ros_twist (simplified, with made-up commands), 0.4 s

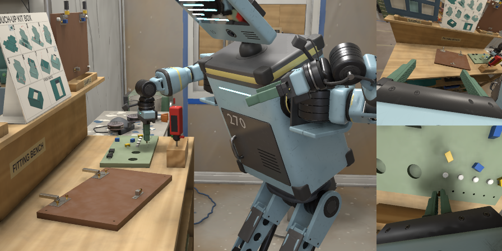R 196 -573 61, 0 0 -100, -17 -99 0, 8. L 329 331 397, 61 -69 -39, -75 -66 -1, 110. Base. Camera 1011 1200 600, -48 -84 -24, -87 50 0

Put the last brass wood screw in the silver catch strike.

right_twist: {linear: {x: 0.162, y: 0.148, z: 0.035}, angular: {x: 0.00, y: 0.01, z: 0.34}}
right_gripper: {position: 0.000}
left_twist: {linear: {x: 0.000, y: 0.000, z: 0.000}, angular: {x: 0.00, y: 0.00, z: 0.00}}
left_gripper: {position: 0.110}
cmd_vel: {linear: {x: 0.000, y: 0.000}, angular: {z: 0.000}}
